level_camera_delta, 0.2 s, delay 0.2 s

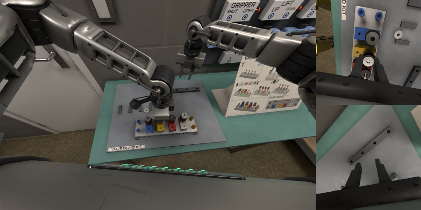R 138 368 412, 0 100 0, 93 0 -36, 34. L 10 401 197, 0 100 0, -2 0 100, 24. Base. Head 4 57. Camera 1331, 0 84 54, 100 0 0

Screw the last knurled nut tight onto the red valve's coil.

R500500500 L500496500500501500510 B500500500
